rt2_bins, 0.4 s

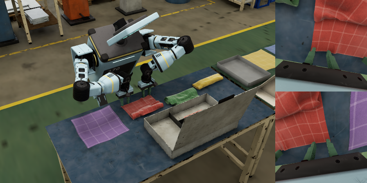R 334 -88 21, 0 0 -100, 0 -100 0, 34. L 331 86 21, 0 1 -100, -1 -100 -1, 36. Base. Camera 1678 -792 1272, -68 41 -61, 52 85 -1

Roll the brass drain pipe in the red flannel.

0 128 129 122 128 128 128 175 128 128 121 128 128 128 171 128 128 128
